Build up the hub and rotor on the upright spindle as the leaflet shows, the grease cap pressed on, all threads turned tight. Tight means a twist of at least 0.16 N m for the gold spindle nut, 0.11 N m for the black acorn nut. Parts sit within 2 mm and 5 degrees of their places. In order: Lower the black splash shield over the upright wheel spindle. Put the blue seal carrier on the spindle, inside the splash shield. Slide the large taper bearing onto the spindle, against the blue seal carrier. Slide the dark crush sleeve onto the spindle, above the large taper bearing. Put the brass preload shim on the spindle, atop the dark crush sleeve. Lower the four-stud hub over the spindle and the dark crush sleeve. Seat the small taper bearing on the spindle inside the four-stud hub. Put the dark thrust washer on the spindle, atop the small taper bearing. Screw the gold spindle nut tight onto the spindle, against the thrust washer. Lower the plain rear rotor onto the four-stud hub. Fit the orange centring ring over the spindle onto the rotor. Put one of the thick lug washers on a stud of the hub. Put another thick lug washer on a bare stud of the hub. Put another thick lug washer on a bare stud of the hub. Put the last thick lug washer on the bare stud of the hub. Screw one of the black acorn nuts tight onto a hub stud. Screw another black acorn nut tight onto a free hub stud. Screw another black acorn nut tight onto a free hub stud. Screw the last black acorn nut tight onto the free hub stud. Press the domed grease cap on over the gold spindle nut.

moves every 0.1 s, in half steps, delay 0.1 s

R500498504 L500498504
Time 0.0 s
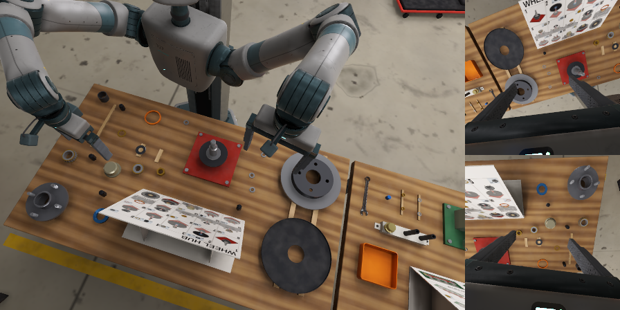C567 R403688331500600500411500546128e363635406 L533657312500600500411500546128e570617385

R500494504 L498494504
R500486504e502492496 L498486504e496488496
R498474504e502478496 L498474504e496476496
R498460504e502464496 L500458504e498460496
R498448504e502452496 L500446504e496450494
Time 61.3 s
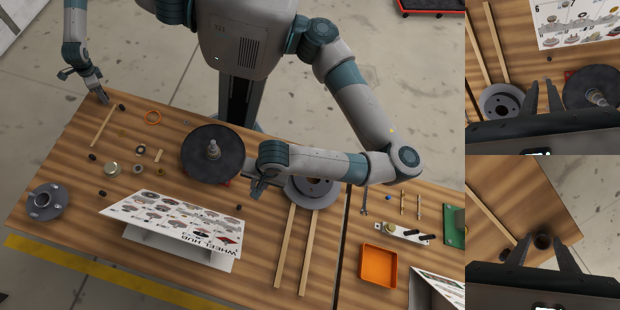C567 R369759425500600501453500588055e372664505 L532714309500600500404500529020e616657311

hold
R502498501498500501460
R502498501500500500460
R502498501500500500460
R502498501500500500490
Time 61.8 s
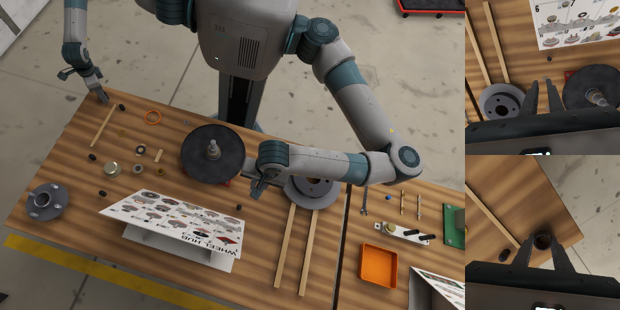C567 R369759425500600500453500588039e372664505 L532714309500600500404500529020e616657311

R504494499500500500490
R512474486500500500490
R524452468
R544434437
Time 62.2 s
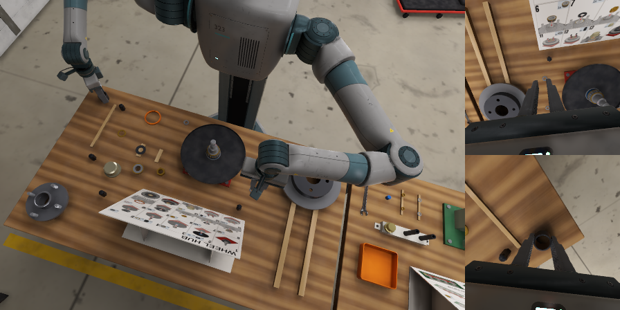C567 R370759424500600500453500588039e372664505 L532714309500600500404500529020e616657311

R561430413
R573432395
R580438384
R583444379
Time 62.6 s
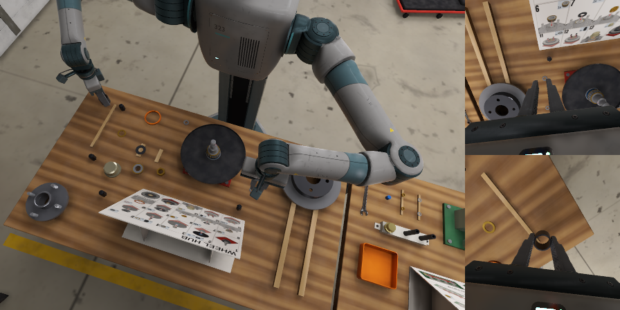C567 R379748410500600501453499588039e362659488 L532714309500600500404500529020e616657311

R586448378
R586452378
R588452377
R591452380
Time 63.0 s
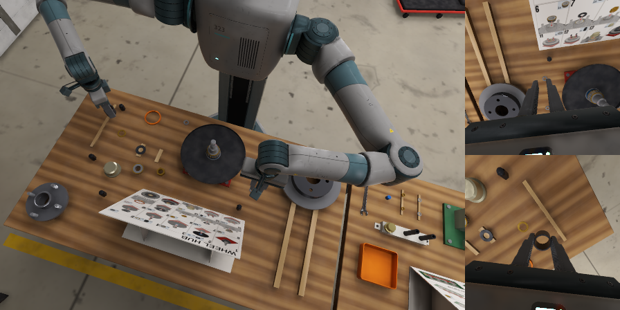C567 R390741393500600501453499588039e355653468 L532714309500600500404500529020e616657311

R596452383
R605452391
R612450399e521450320
R621448411e536450322
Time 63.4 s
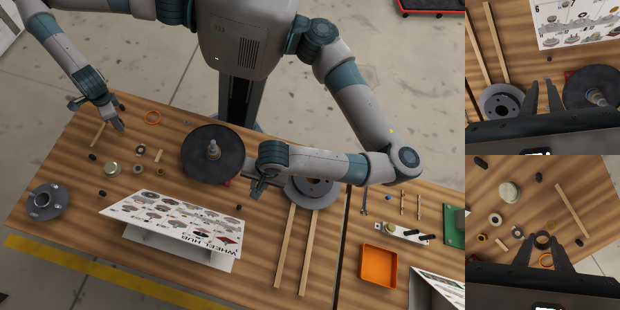C567 R404734374500600501453499588039e353646439 L532714309500600500404500529020e616657311

R629448423e543448332
R636448438e557452336
R642448451e564454345
R645450462e576452350
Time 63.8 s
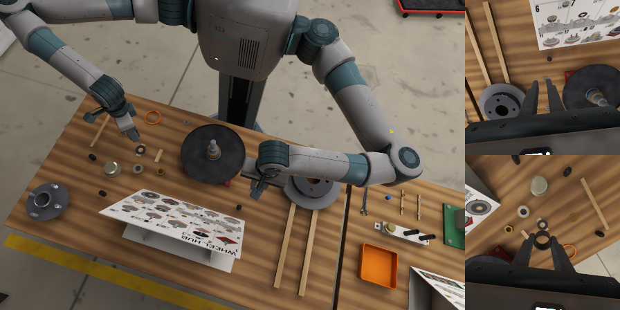C567 R423726361500600501453499588039e358638412 L532714309500600500404500529020e616657311

R649452474
R650452486
R652454492
R652454498e614458374
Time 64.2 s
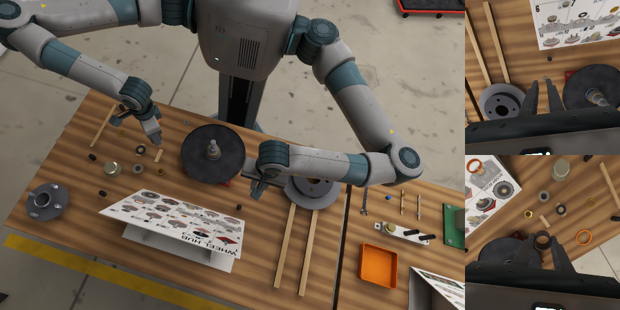C567 R448718355500600500453499588039e374629383 L532714309500600500404500529020e616657311

R652456498e621454382
R654460497e630454390
R652468498e636462398
R646480500
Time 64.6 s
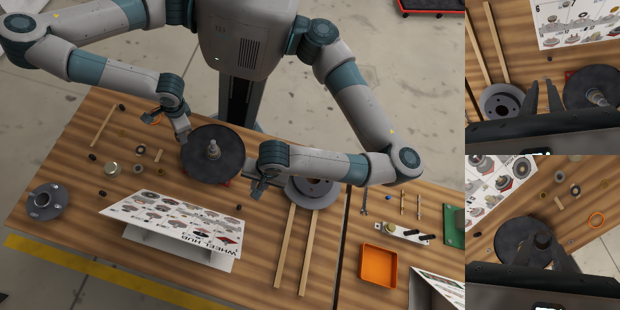C567 R472711354500600500453500588039e394621365 L532714309500600500404500529020e616657311

R632496500
R603516502
R570532502
R539530503
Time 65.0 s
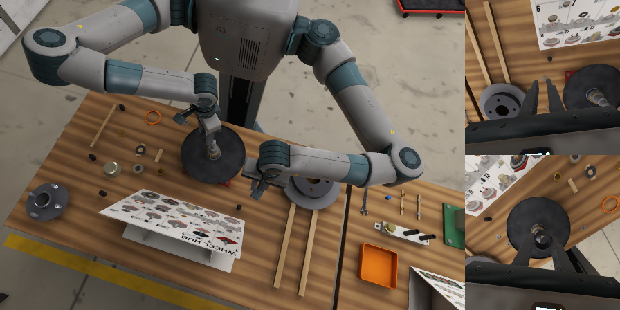C567 R490711353500600501453499588039e409620355 L533714309500600500404500529020e616657311

hold
hold
hold
hold
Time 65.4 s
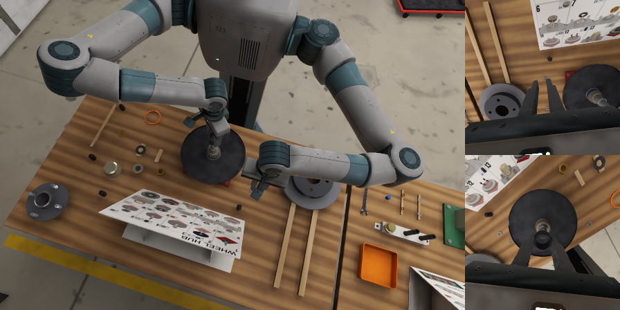C567 R495714353500600500453500588039e414623352 L532714309500600500404500529020e616657311

hold
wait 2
R497498503
R495498504
hold
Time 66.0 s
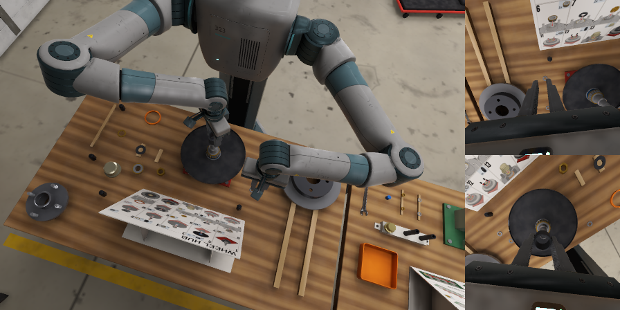C567 R495715353500600500453500588039e414623352 L533714309500600500404500529020e616657311

hold
hold
hold
R497512505
R497526505
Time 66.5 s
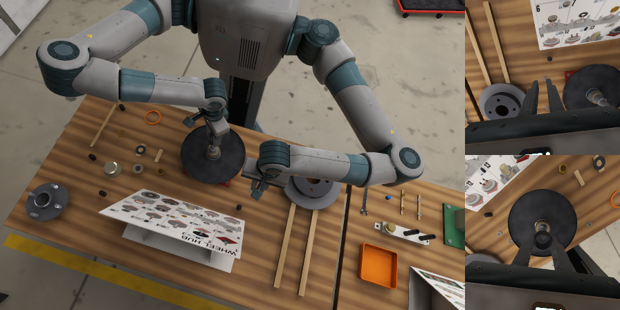C567 R495715354500600500453500588039e414623352 L533714309500600500404500529020e616657311

R497544505
R499556504e507538488
R499558504500500500500
R499552504
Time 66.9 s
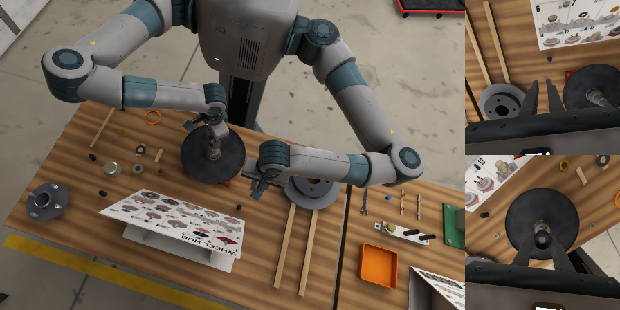C567 R495723354500600501453499588039e415628350 L533714308500600500404500529020e616657311

R499540502
R499530502
R499524502
R499524502
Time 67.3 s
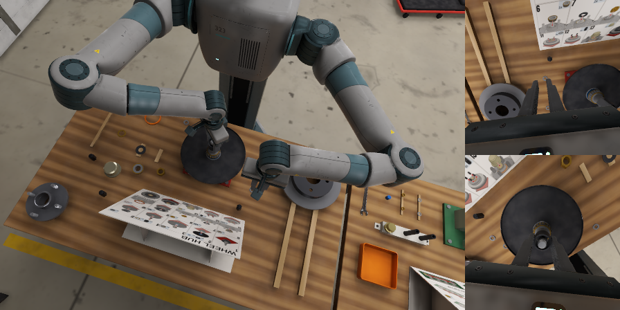C567 R495728354500600501453499588039e415632349 L533714309500600500404500529020e616657311

R499528502
R499534504
R499532504
R499526504
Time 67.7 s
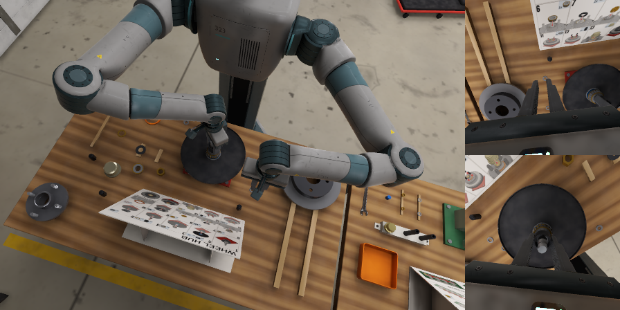C567 R495733354500600500453500588039e416636348 L533714308500600500404500529020e616657311

hold
hold
hold
hold
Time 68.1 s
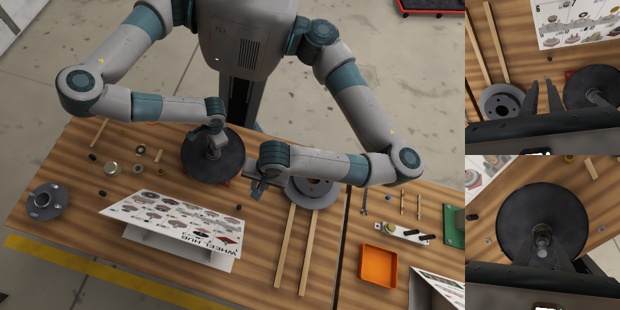C567 R495736354500600501453500588039e416639347 L533714308500600500404500529020e616657311

R499500504500500500510
hold
hold
hold
R498496501
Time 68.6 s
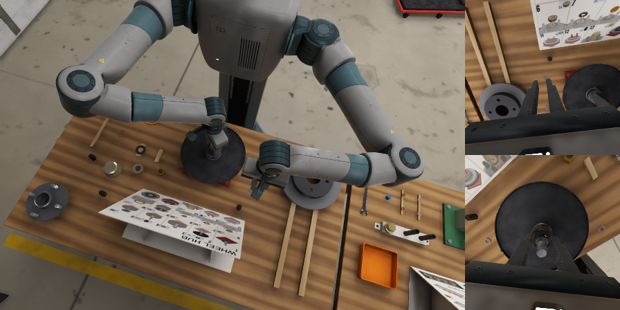C567 R495736354500600501453499588049e416639347 L533714309500600500404500529020e616657311

R498480501
R499460502
R499436502e491452511
R499420504e490438516
R499406502e489428520
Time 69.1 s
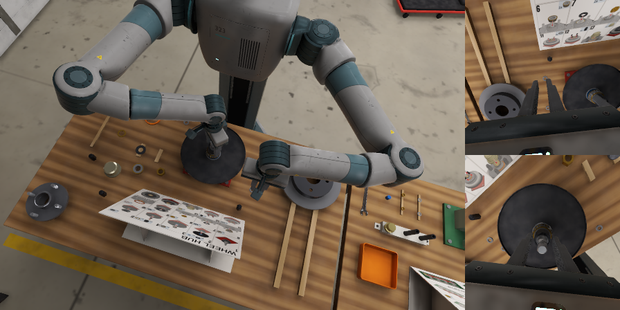C567 R495731354500600501453500588049e415635348 L533714308500600500404500529020e616657311

R492402502e483428526
R463414501
R426436497
R388468496
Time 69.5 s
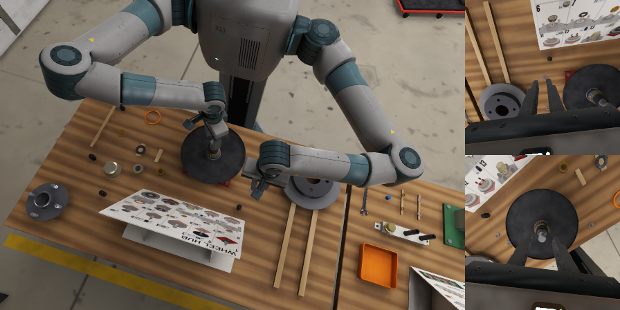C567 R492716354500600500453500588049e409623354 L533714309500600500404500529020e616657311

R369498496500500500503e372514580
R359522497e372530587
R357534497e376536594
R358540501e382540600
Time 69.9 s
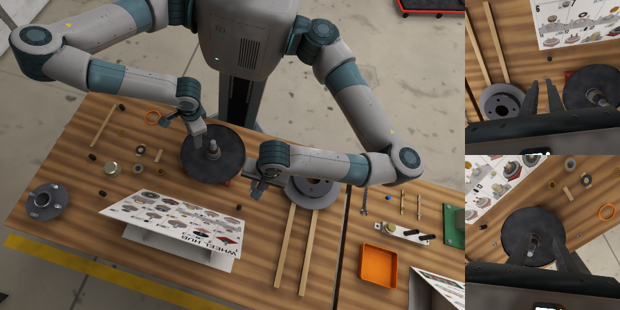C567 R473715352501600500453500588052e389626367 L532714309500600500404500529020e616657311

R358544507e388542607
R358546516e396544613
R359546524e404544619
R362546533e412544625
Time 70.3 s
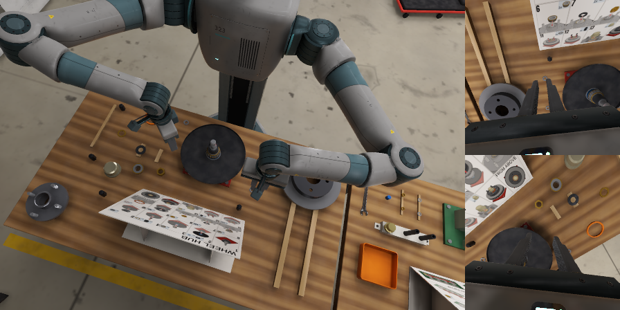C567 R450722353501600501453500588052e372632385 L532714309500600500404500529020e616657311

R367544542e420542631
R369546552e425542640
R372546562e436542642
R377546569e445544648
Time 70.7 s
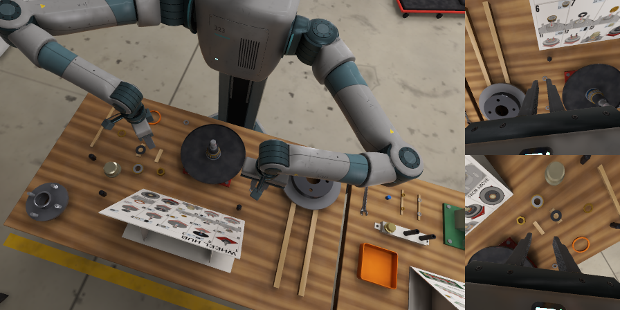C567 R429730359501600500453500588052e360639407 L532714309500600500404500529020e616657311

R380546574e455542649
R384548579e465544653
R388550578e474542650
R399556572e484536632
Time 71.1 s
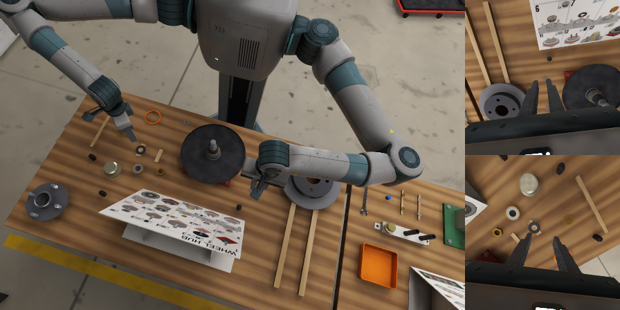C567 R413736369501600500453500588052e354644426 L532713309500600500404500529020e616657311

R412558562
R435558547
R455554532
R475538520
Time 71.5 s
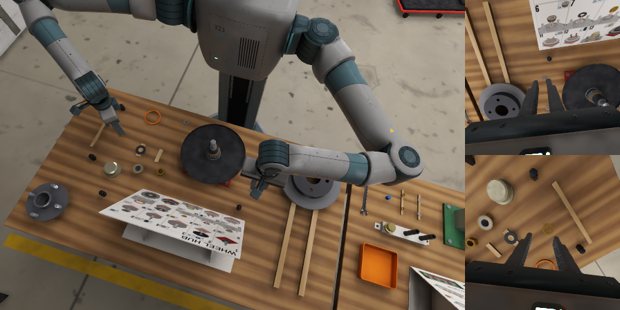C567 R397746380501600500453500588052e352650447 L532713309500600500404500529020e616657311

hold
hold
hold
hold
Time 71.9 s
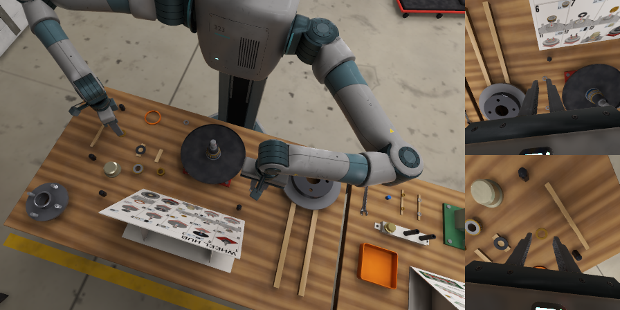C567 R394750382500600500453500588052e352651448 L532714309500600500404500529020e616657311

R502498501
hold
hold
R504498501
R506496500
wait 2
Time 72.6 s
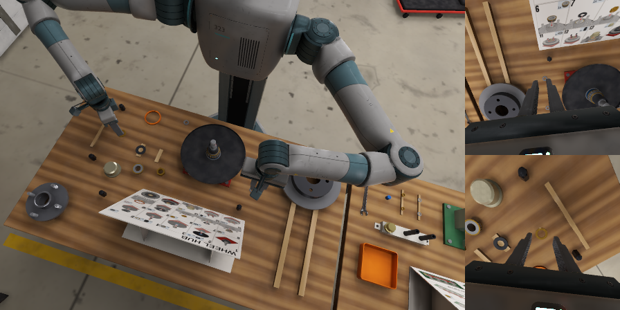C567 R395750382500600500453500588052e352651448 L532714309500600500404500529020e616657311

hold
hold
R502520499
R502540499
R502552499e501522477
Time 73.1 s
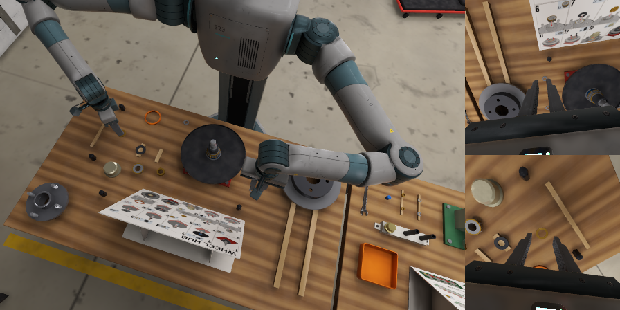C567 R395751381500600500453500588052e352651447 L532714309500600500404500529020e616657311

R504548499e501526481
R502540499498500501500e501528489
R502530501e501518489
R502520501
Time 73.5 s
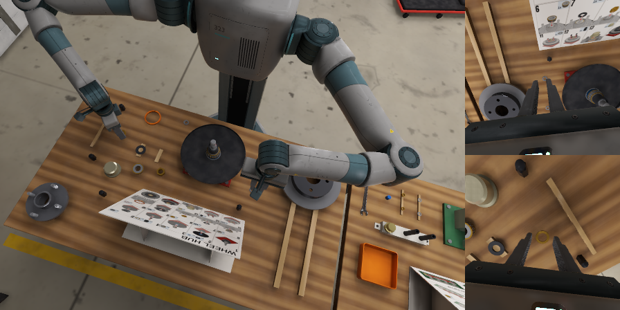C567 R395759381500600501453500588052e352656445 L532714309500600500404500529020e616657311

hold
hold
hold
hold
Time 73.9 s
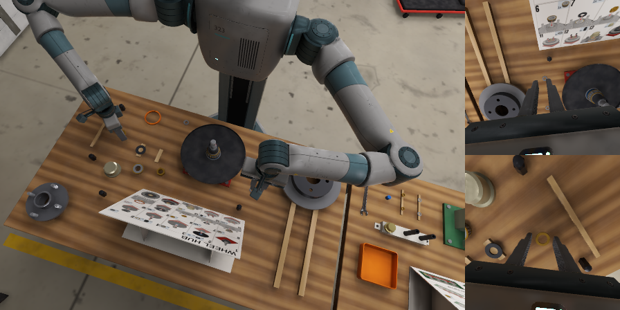C567 R395761381500600500453500588052e352656444 L532714309500600500404500529020e616657311

R501498502500500500460
R501498502500500500460
R502498501500500500463
hold
R508486498
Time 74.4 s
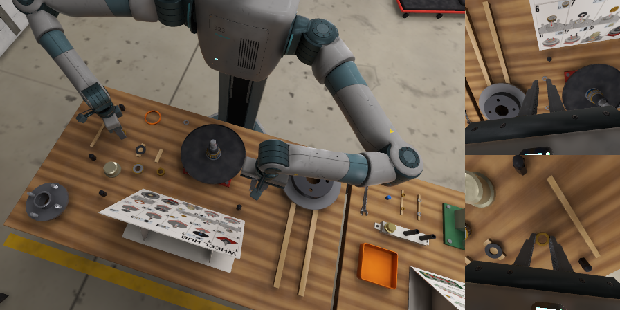C567 R395761381500600500453500588035e352656444 L532714309500600500404500529020e616657311

R518464490
R539440476
R563426460
R586422445
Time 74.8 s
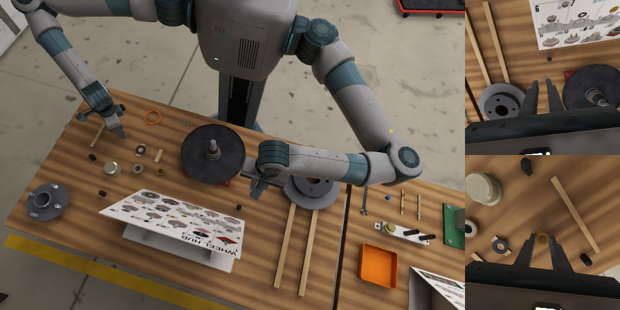C567 R398756379500600500453500588035e352655443 L532714309500600500404500529020e616657311

R600424436
R607430432e522470364
R611434431e531468355
R615436432e539464352
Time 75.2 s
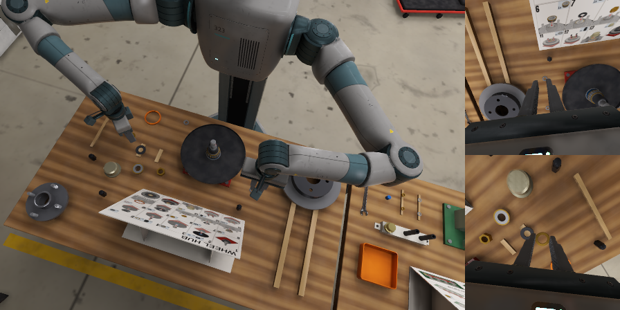C567 R413745369500600500453500588035e354652427 L532714309500600500404500529020e616657311

R619436437e550468353
R622438442e557466357
R623438450e565466363
R627438457e573460367
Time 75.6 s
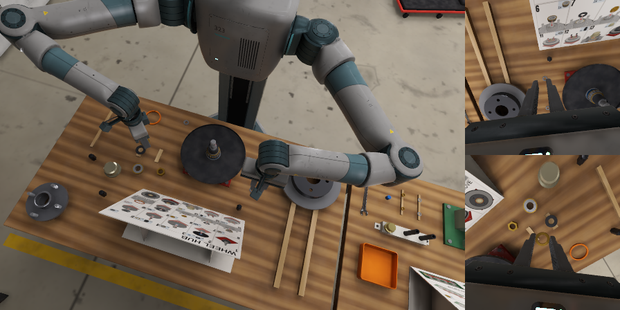C567 R433734357499600500453500588035e363645399 L532714309500600500404500529020e616657311

R630436467e579458374
R631438477e585458380
R633438485e589454387
R634438493
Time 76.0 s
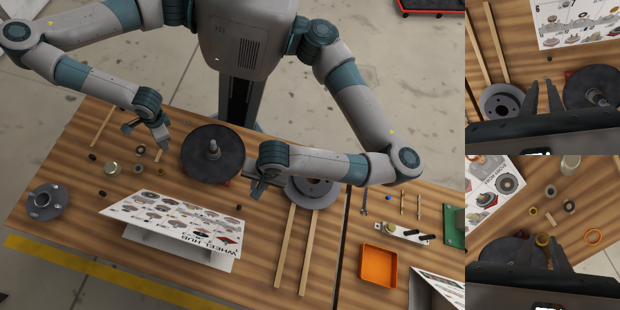C567 R454724352499600500453500588035e376638379 L532714309500600500404500529020e616657311

R634440501
R636442507
R636448509
R633458510e619464418
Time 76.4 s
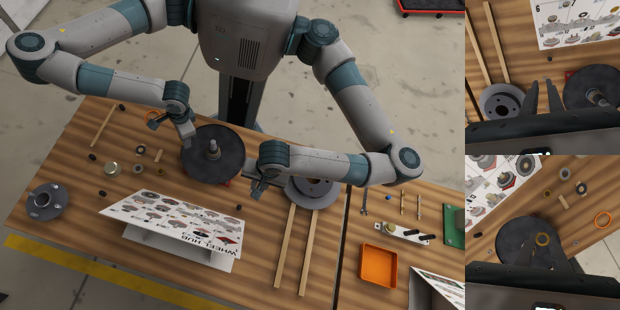C567 R472716352499600500453500588035e388632367 L532714309500600500404500529020e616657311

R624476511
R603496511
R576520508
R546528507
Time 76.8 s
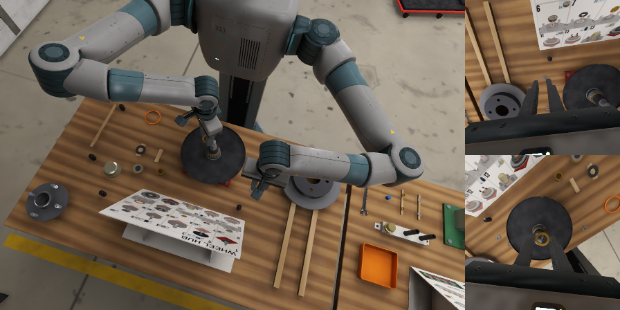C567 R491713353499600500453499588035e407627354 L533714309500600500404500529020e616657311

hold
R507512504
hold
hold
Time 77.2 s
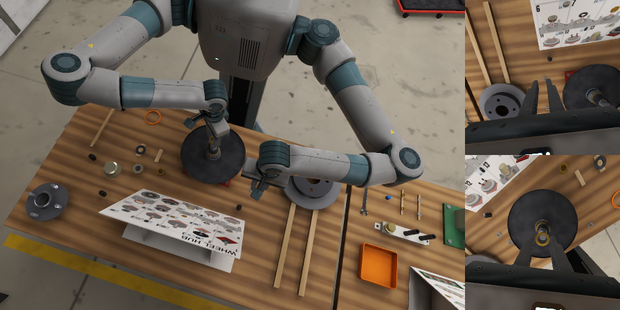C567 R495716353500600500453500588035e413630350 L532714308500600500404500529020e616657311

hold
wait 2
R495498504
hold
R495500504
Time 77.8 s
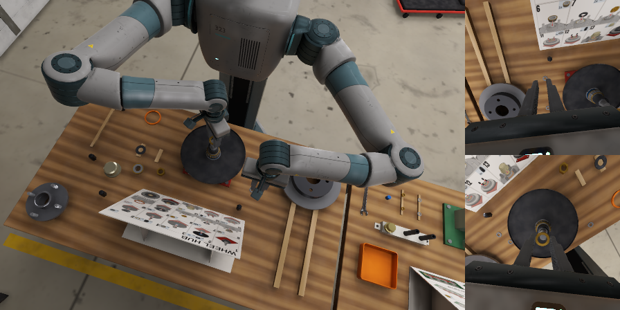C567 R495716353500600500453500588035e413630350 L533714309500600500404500529020e616657311

hold
hold
hold
R497508505
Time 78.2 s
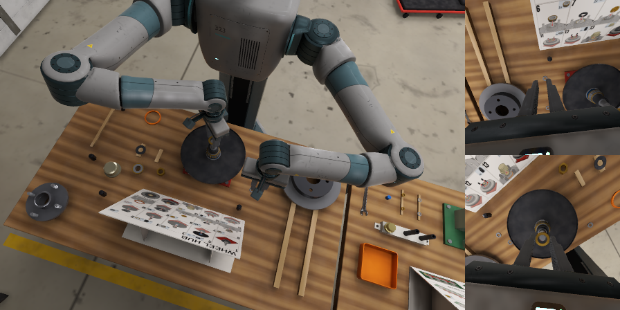C567 R495717353500600500453500588035e412631350 L533714309500600500404500529020e616657311

R497516505
R497526505
R499530504
R499530504
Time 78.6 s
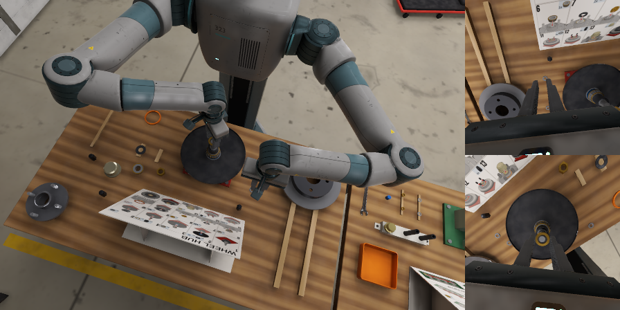C567 R494719354500600500453500588035e412632350 L533714309500600500404500529020e616657311

R499528504498500501500
R499522502
R499516502
R499512502
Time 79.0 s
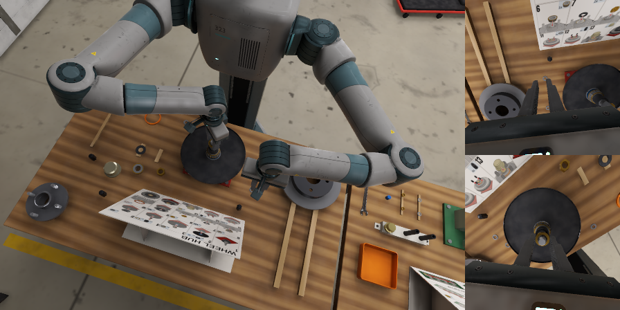C567 R494724354500600500453500588035e413636349 L533714309500600500404500529020e616657311

R499508502
R499506502
R499506502e498502501
R499512502e502502499
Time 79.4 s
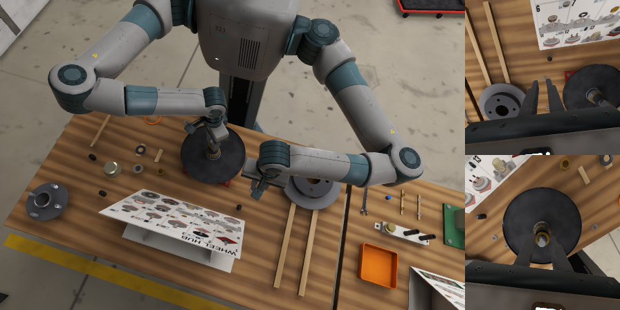C567 R494725354500600499453500588035e413637349 L533714309500600500404500529020e616657311

R501516502e499510498
R499520504e501516498
R499520504
R499516504
